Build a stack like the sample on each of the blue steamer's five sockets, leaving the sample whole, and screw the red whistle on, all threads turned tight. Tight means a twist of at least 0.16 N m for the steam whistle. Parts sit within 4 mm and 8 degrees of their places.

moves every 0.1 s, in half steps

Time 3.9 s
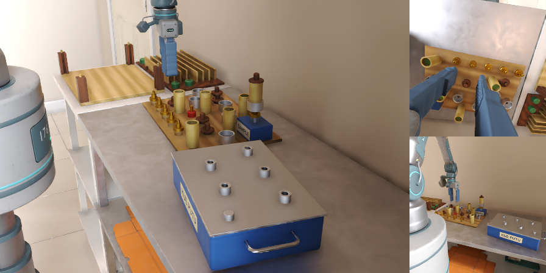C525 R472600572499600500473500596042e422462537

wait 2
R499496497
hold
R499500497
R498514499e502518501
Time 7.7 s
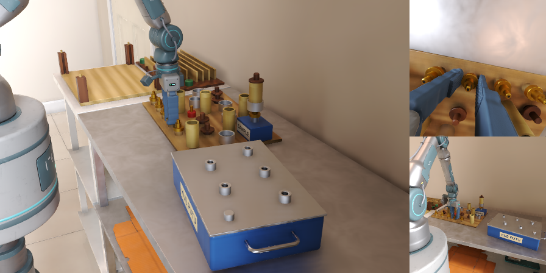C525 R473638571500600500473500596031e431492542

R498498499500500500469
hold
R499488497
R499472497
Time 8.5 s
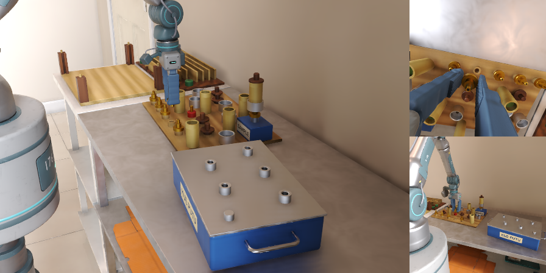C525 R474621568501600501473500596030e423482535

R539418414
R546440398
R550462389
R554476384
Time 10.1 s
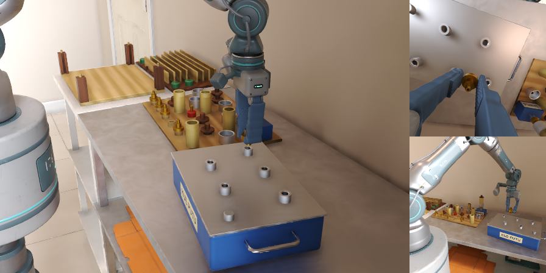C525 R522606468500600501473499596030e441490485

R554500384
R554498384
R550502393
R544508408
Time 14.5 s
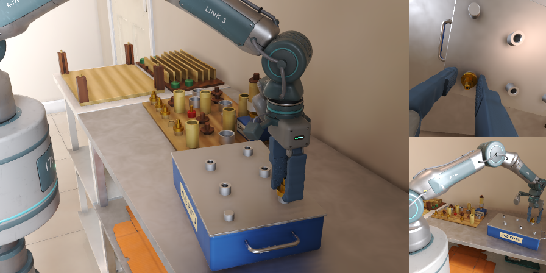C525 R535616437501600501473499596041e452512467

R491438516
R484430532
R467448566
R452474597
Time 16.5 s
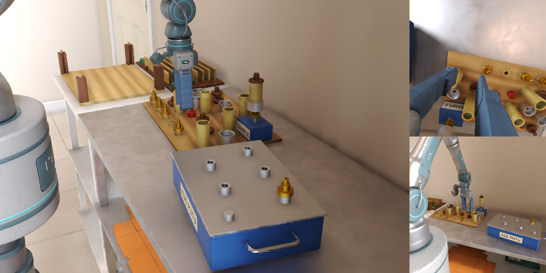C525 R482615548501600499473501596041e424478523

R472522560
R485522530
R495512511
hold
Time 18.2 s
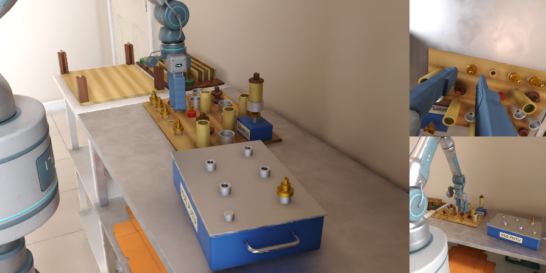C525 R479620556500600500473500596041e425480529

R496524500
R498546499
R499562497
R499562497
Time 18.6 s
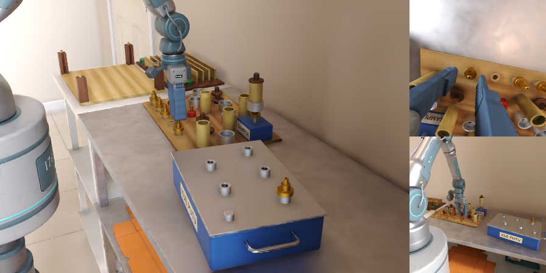C525 R478630556500600500473500596041e430486531

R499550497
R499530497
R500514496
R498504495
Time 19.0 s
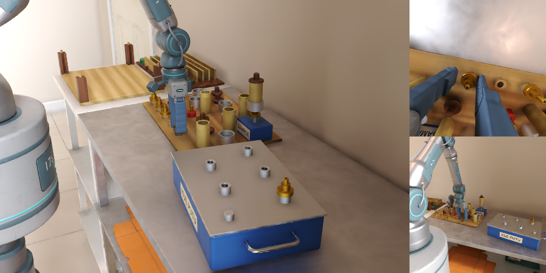C525 R479638556500600500473500596041e435491533

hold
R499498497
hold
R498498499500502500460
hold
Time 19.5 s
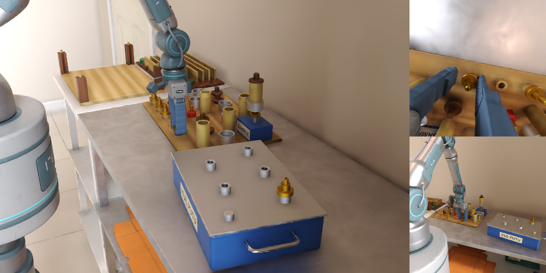C525 R478638555500600500473500596041e435491533

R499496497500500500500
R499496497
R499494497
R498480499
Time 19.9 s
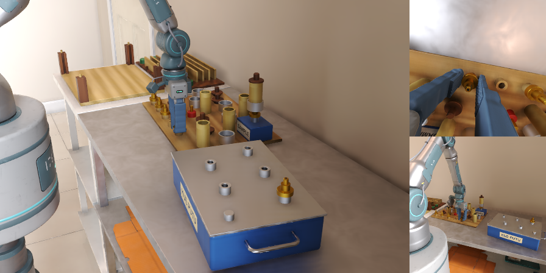C525 R478638555500600500473500596030e435491533

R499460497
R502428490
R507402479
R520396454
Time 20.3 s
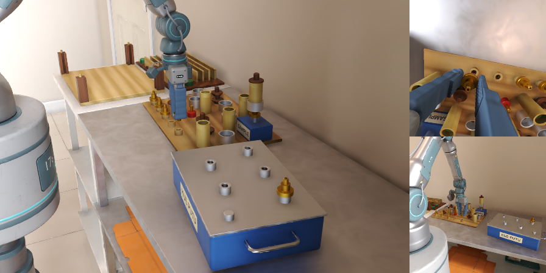C525 R480624554501600500473500596030e428482528

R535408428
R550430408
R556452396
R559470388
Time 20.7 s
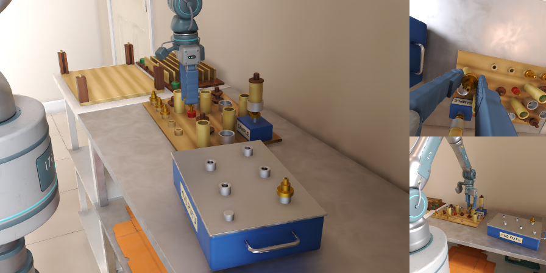C525 R489609536500600501473499596030e424476516

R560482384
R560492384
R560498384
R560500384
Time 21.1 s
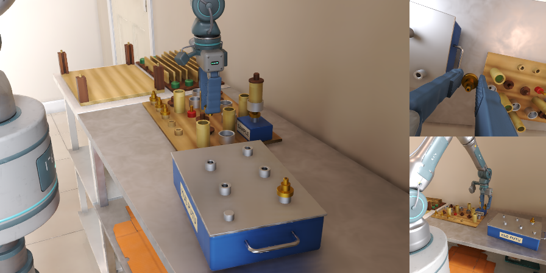C525 R503606511500600501473499596030e431479504

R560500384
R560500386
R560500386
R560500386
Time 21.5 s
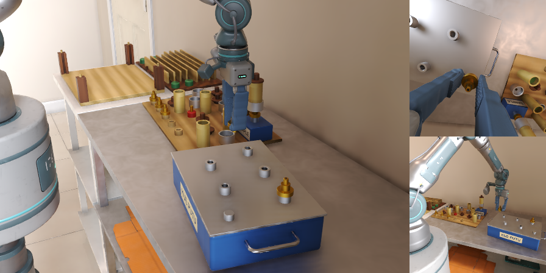C525 R516607487500600501473499596030e439486493

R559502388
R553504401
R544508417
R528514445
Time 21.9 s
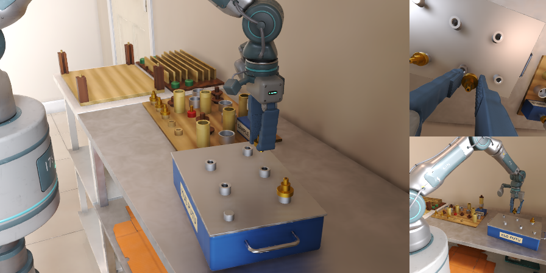C525 R528608465500600501473499596030e446497482

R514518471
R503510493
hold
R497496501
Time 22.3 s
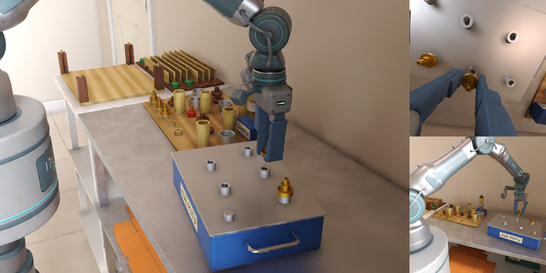C525 R530611461500600500473500596030e448500480

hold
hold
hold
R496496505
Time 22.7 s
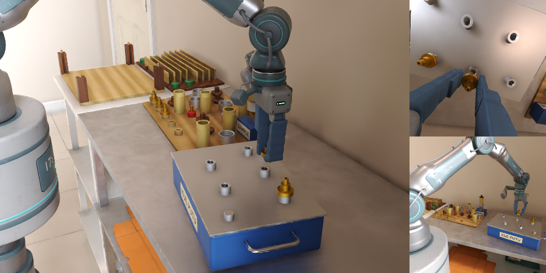C525 R530611461500600500473500596030e448500480

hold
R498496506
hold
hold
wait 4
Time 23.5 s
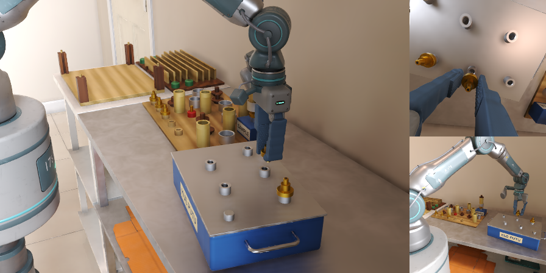C525 R530611462500600500473500596030e448500480

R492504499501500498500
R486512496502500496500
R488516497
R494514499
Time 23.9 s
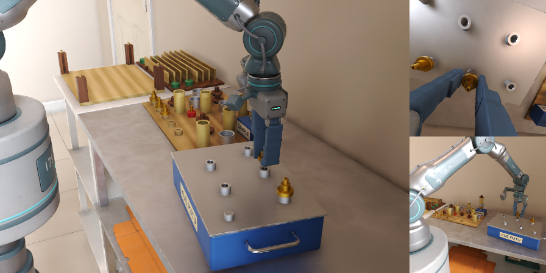C525 R529613461502600501473499596030e448499479

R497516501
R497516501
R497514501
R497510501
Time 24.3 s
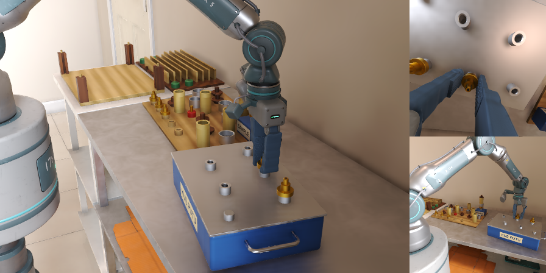C525 R528618461501600501473499596030e449501479

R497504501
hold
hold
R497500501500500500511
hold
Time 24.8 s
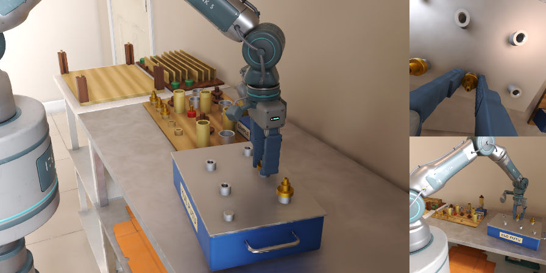C525 R528618461502600501473499596030e449501479

hold
hold
hold
hold
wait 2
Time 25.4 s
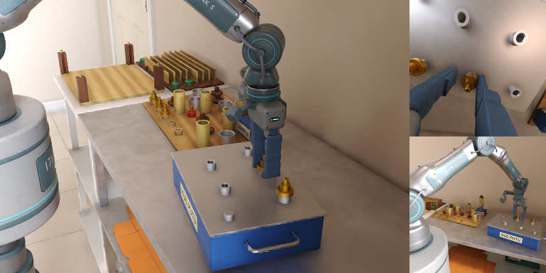C525 R528619461501600501473499596041e449501479

R497494503
R498488506
R498474506
R496460505
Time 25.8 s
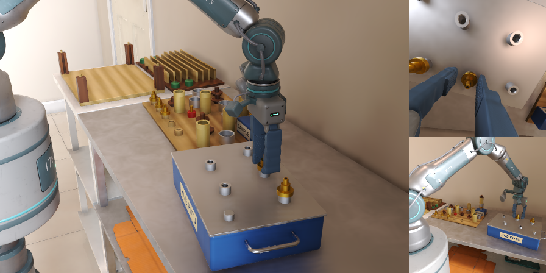C525 R528615461502600501473499596041e448500479

R492442514
R486430529
R468446560
R455472590
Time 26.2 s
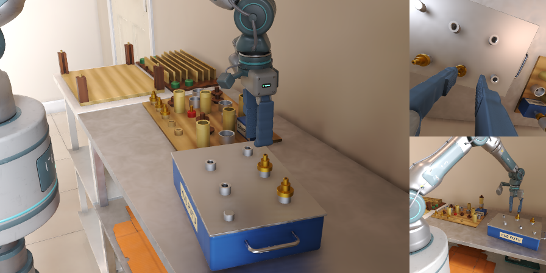C525 R524604470502600501473500596041e442491484

R447494608
R442506614
R441510616
R441510616
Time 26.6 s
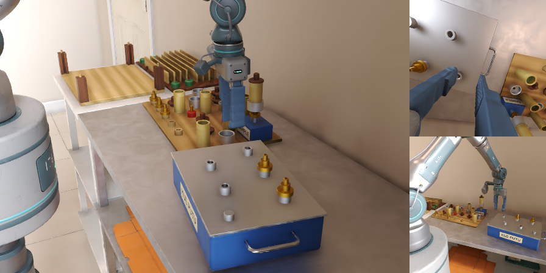C525 R512605495502600500473500596041e435483495

R441512618501500503500
R441512618
R441512616
R442512614
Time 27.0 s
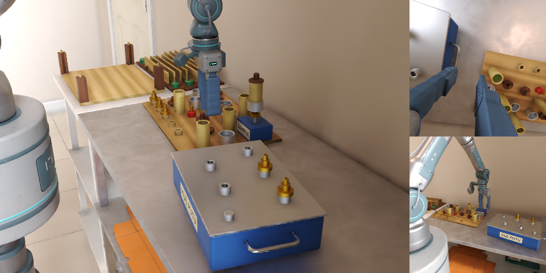C525 R499608520501600500473501596041e430479507

R441512616
R441512616
R441512616
R444512615
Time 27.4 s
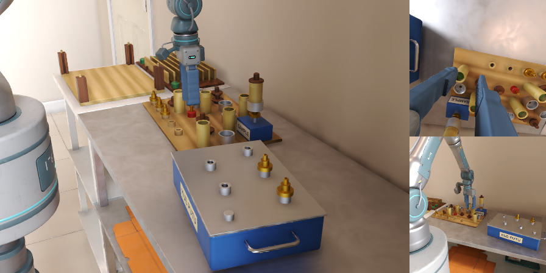C525 R487611545501600499473501596041e425477520

R442512614
R442512614
R442512614501498503500
R445512613
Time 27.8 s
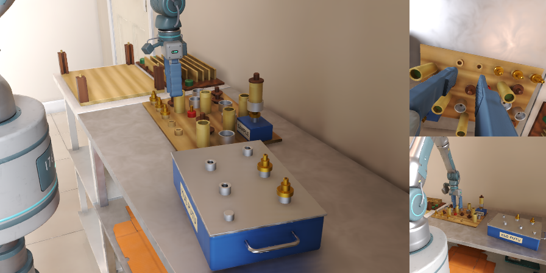C525 R474614570501600499473501596041e420479533

R450514602
R457518584
R474520554
R486520529
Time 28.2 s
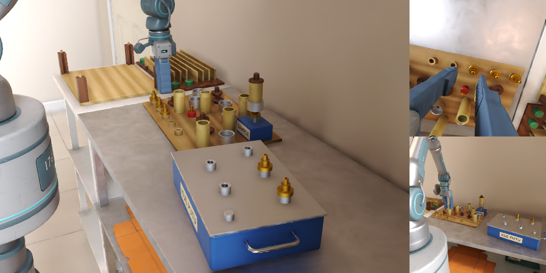C525 R467619586501600499473501596041e418483544

R495510511
R497502501
hold
hold
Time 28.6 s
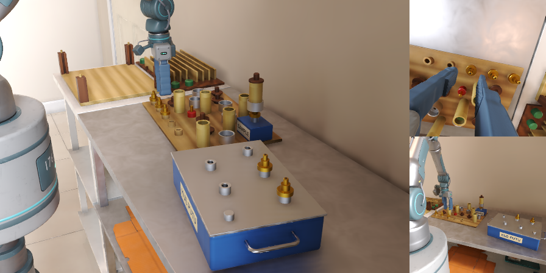C525 R466620587500600500473501596041e419484545

hold
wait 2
R500496496
hold
hold
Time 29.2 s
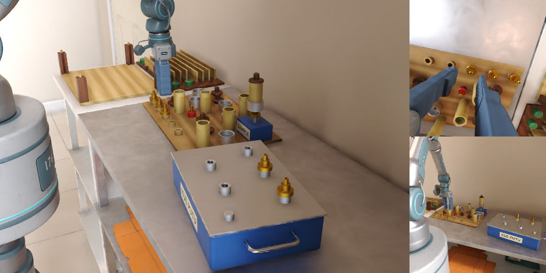C525 R467620587500600500473500596041e419484545

R497498497
hold
hold
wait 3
R500508500
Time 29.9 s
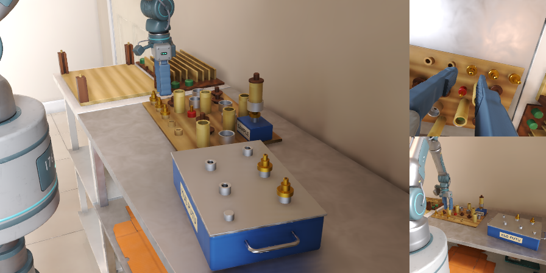C525 R466620587500600500473500596041e419484544

R500524500
R500546500
R500562500
R499562497
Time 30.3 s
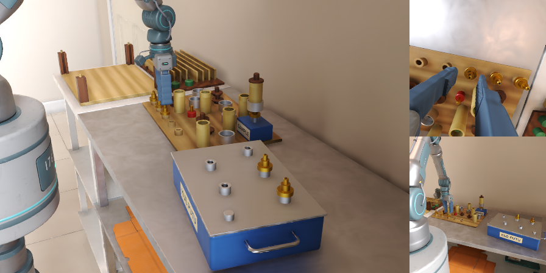C525 R467630587500600499473501596041e423489548

R497550497
R498530495
R499514493
hold
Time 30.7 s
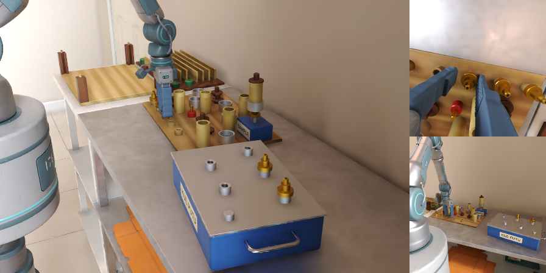C525 R467638586500600499473501596041e426494551

R499500497
hold
hold
R498496499500500500460
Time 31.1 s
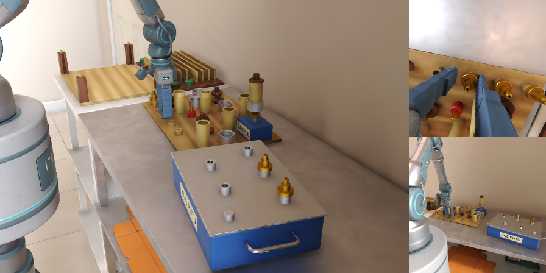C525 R467638586500600500473500596041e426494551

hold
hold
hold
R499492497
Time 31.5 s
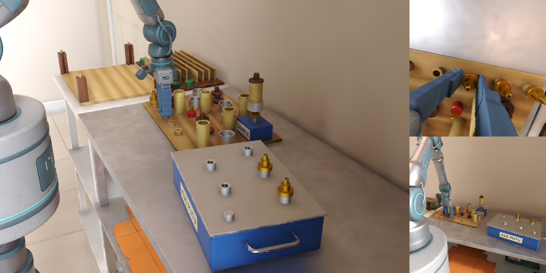C525 R467638586500600499473501596030e426494551

R499476497
R500454496
R500420485
R506394470
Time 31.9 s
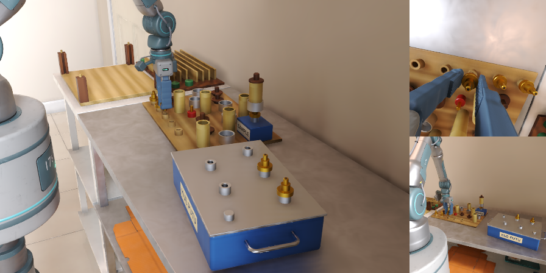C525 R467629585500600500473500596030e423488547

R515392439
R524408408
R532434385
R535456373
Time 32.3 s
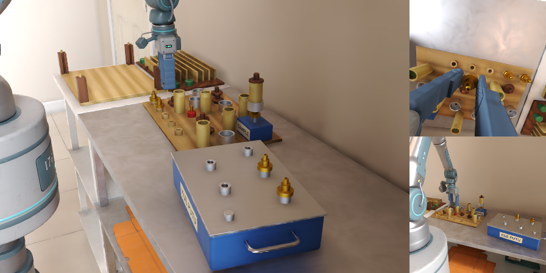C525 R472610568500600501472499596030e417476531

R536476370
R538488366
R539494364
R539496364
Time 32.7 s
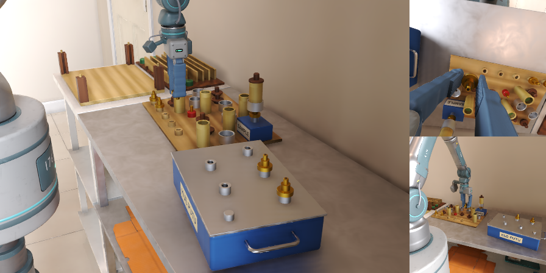C525 R480606543500600501473499596030e418473517

R537498363
R537500363
R537500363
R539498364
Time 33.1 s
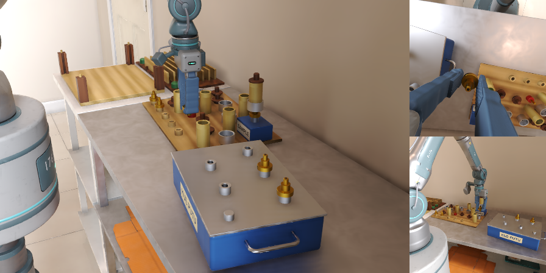C525 R488606514500600501472499596030e422473504

R538498366
R536498365
R538498366
R538498366
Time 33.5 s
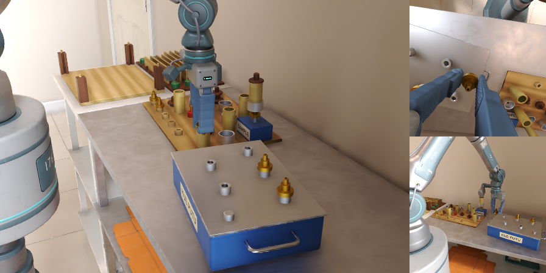C525 R498606482500600501473499596030e427477491

R538500366
R537500368
R534504380
R529512397
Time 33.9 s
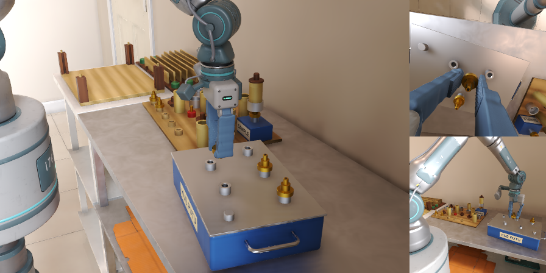C525 R506606454499600501473498596030e433484477

R518520432
R508522466
R502514490
hold
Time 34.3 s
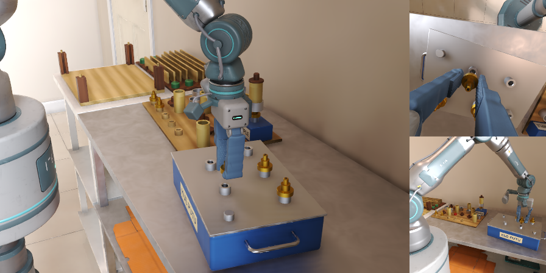C525 R509611445500600501473499596030e437489472

hold
hold
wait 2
R497498503
hold
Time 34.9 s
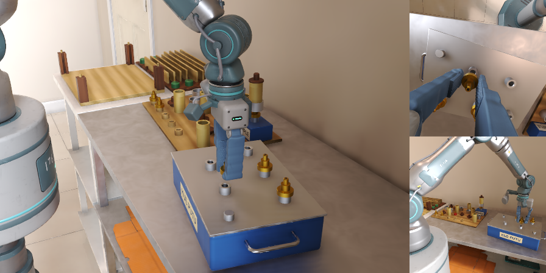C525 R509611445500600500473500596030e437489472

R498496504
hold
hold
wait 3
R491504501499500497500
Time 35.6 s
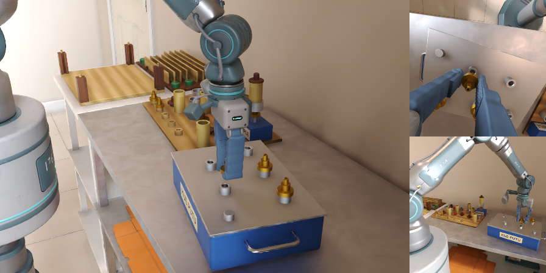C525 R509611445500600500473500596030e437489472

R486510498502500496500
R487512499
R495514502
R498516504
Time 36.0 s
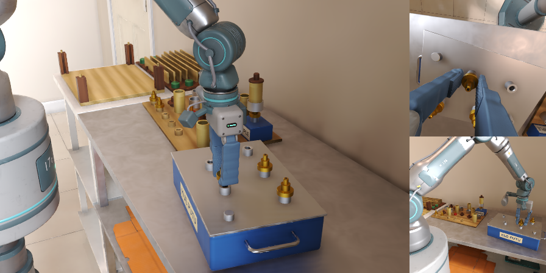C525 R507615445501600501473499596030e437490471

R499516502
R497512501
R497510501
hold
